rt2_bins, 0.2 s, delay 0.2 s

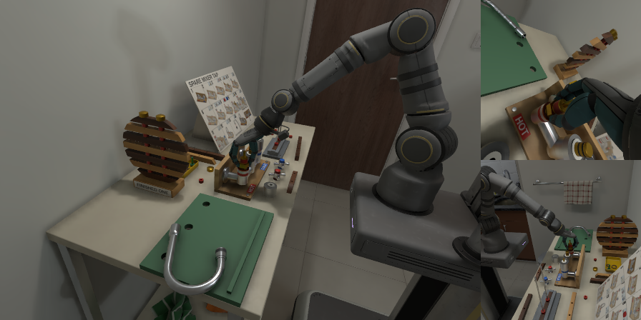R 505 32 98, -1 -1 -100, 93 37 -1, 21, tips 10 22 104, 21 56 105, 5 56 105. Base. Camera 303 693 493, 27 -83 -49, -94 -34 6

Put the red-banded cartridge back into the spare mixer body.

0 128 128 127 128 128 97 235 128 128 128 128 128 128 128 128 128 128 128 128
